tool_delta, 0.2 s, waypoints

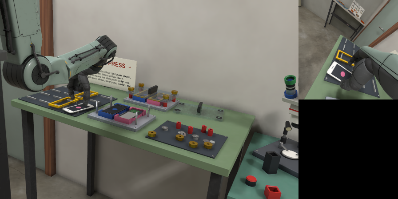R -261 381 1112, -1 100 0, -78 -1 63, 41, tips 19 15 149, 19 97 150, 8 52 89, -14 48 79. Camera 431, 3 31 95, 100 -8 0

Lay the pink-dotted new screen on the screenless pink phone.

R500500503500500500501t500500500i500499500m500500500r500500500
